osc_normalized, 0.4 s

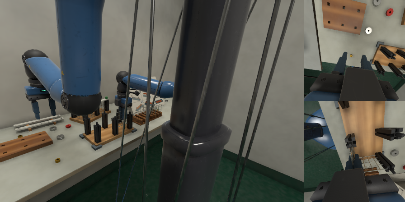R 370 -13 107, 0 0 -100, 97 25 0, 6. L 390 331 182, 0 0 -100, 26 -97 0, 45. Base. Camera -306 280 439, 77 -56 -30, -57 -82 7

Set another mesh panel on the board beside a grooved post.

[0.001, 0.000, -0.205, 0.000, 0.000, 0.000, 1.00, 0.000, 0.000, 0.000, 0.000, 0.000, 0.000, 0.05, 0.000, 0.000, 0.000]
